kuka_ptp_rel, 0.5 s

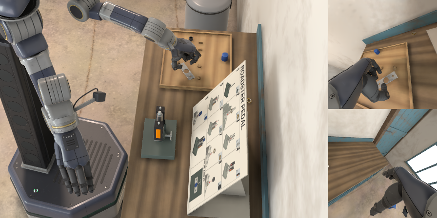R joints 41 33 9 118 -9 -114 -1, 341 -500 312, 0 0 -100, 58 -82 0, 96, tips 15 -12 123, 21 106 124, 4 106 125, -13 107 122, -28 104 102. L joints -19 4 1 89 -31 -71 66, 473 166 41, 6 -7 -100, -75 -66 0, 18, tips 16 -23 106, 17 -70 107, 6 -44 74, -10 -40 65, -21 -39 59. Torso joints 670. Base. Camera 715 -1166 1524, -14 60 -79, 97 25 1

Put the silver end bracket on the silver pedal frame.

R: PTP_REL {A1 -0.02, A2 0.00, A3 -0.01, A4 0.06, A5 -0.02, A6 -0.04, A7 0.01}
L: PTP_REL {A1 0.67, A2 -0.48, A3 0.57, A4 -2.31, A5 -0.36, A6 2.71, A7 0.83}
L: GRIP(19.5)
